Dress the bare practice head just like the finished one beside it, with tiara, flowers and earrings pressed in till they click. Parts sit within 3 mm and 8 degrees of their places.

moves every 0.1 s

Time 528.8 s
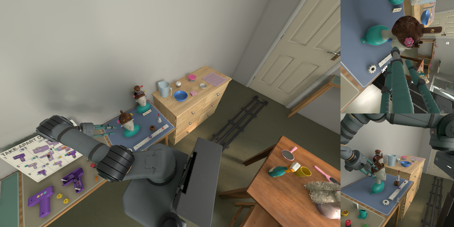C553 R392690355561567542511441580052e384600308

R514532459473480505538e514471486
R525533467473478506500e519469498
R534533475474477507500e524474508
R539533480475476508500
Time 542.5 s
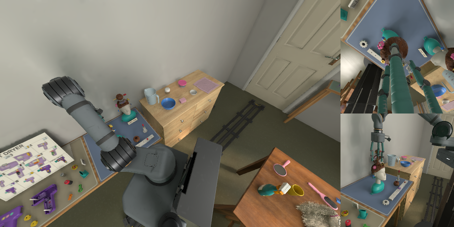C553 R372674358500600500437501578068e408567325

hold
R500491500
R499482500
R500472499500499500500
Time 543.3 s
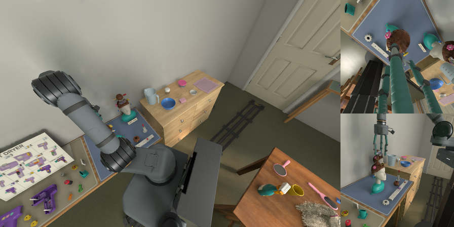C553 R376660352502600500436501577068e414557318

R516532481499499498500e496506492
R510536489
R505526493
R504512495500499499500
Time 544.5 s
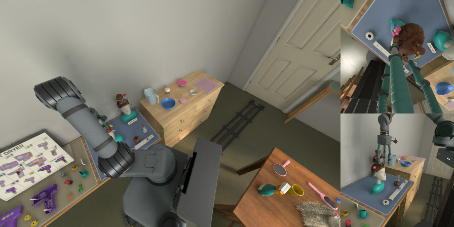C553 R382677346503600497436504577068e411562318

R499510500
R500505500500501500500
R500501500
R500500500500500500500
hold
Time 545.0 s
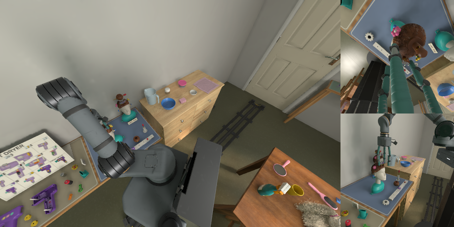C553 R382679346502600497437504577068e410564319

R500500500500500500490
R500502500
R500504500
R500505500
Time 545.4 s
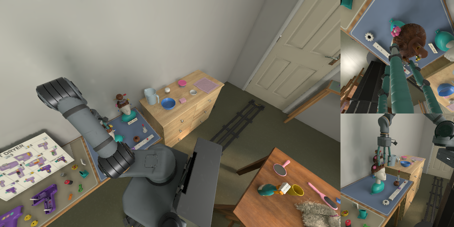C553 R382680346502600497437504577067e410564319

R500506500
R500508500
R500509500
R500508499
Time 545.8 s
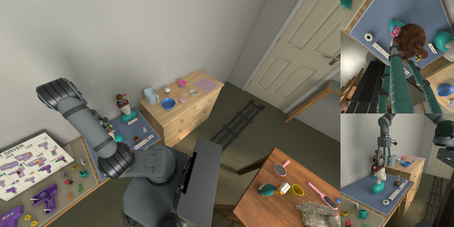C553 R381680347502600498437503577067e409564320

R500506499
R500504499
R500501499499500499507
hold
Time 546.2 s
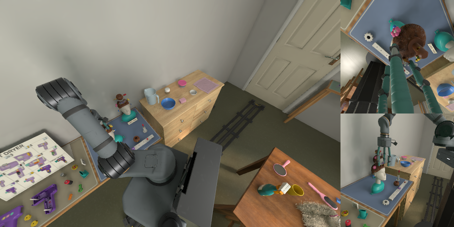C553 R382680346502600498437503577067e410564319

R500500500499500500500
hold
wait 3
R500499499
R500498499
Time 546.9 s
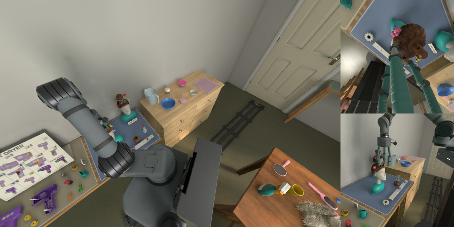C553 R382680346503600497437504577068e410564319

hold
hold
R500498500500500500511
hold
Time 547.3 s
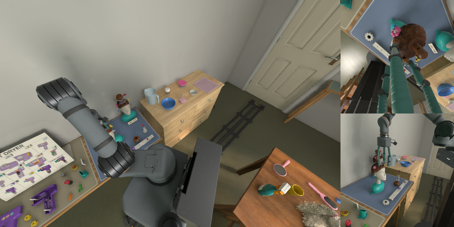C553 R382680346503600497437504577068e410564319

hold
hold
hold
R500500500
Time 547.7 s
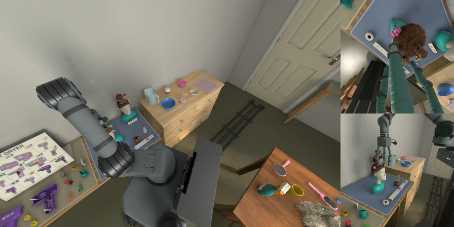C553 R382680346503600497437504577079e410564319

hold
hold
R500490500
R501480499
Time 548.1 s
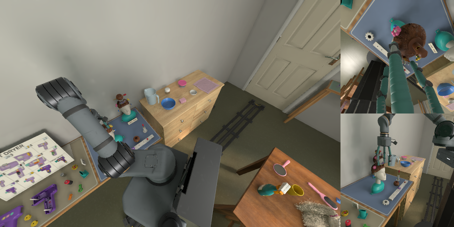C553 R382678346503600497436504577079e411563319

R506476493
R512480485500500500489
R519492472
R523508462
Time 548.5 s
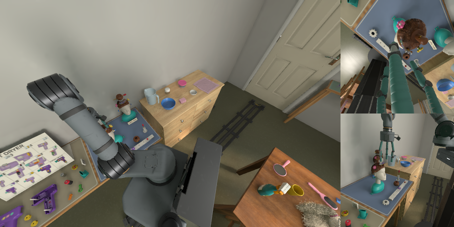C553 R387670339502600497436504577075e416556312

R515527461500499500500
R503541466
R494549472500499500500
R488551476501499500500
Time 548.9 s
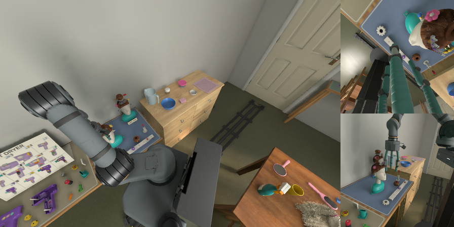C553 R390683326502600497436503576068e410561308

R486551478
R485551478501499501500
R485552479e473544493
R485551480e476546491
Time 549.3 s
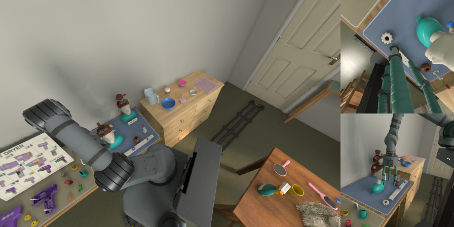C553 R384709315502600499435503576068e397578306

R485548481501499502500
R486543483
R490533486
R493523491500499501500
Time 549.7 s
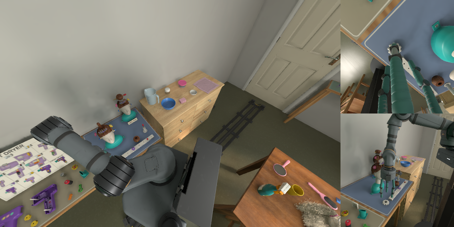C553 R379725309501600499434501575068e389595302

R496511496
R499503499
hold
R500500500
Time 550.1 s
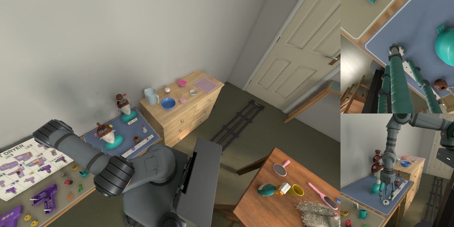C553 R378730307501600499433501575068e388598301

R499501500
R500508500
R500515500
R501519500
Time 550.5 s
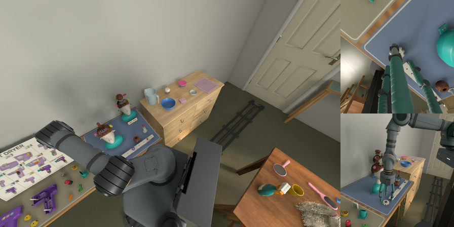C553 R378733307501600499433501575068e388601302

R500519501
R500517501
R500513500
R500507499
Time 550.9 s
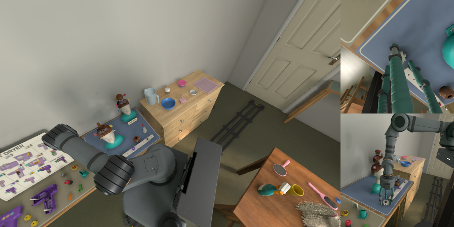C553 R378740307501600499434501575068e387608302

hold
R500500500
hold
R500500500500500500460
R500500500500500500460
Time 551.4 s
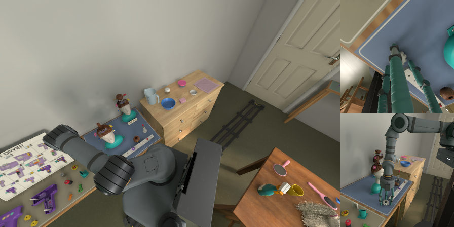C553 R378741307501600499433501575068e387609302

R500500500500500500460
R500500500500500500460
R500500500500500500460
R500500500500500500460
